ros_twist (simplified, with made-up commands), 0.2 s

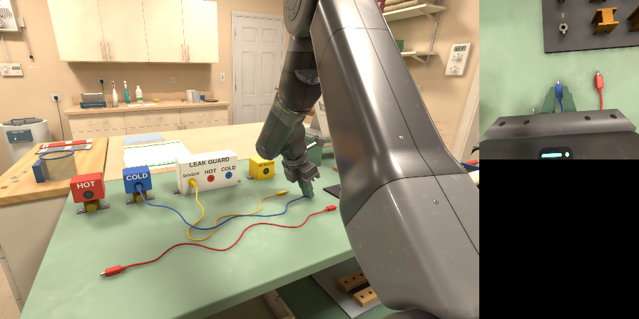R 647 -147 903, 12 -40 -91, -96 -27 0, 13. Camera -8 189 1260, 93 -17 -33, -18 -98 0

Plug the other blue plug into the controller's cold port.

twist: {linear: {x: 0.007, y: 0.021, z: 0.110}, angular: {x: 0.00, y: 0.00, z: 0.33}}
gripper: {position: 0.000}
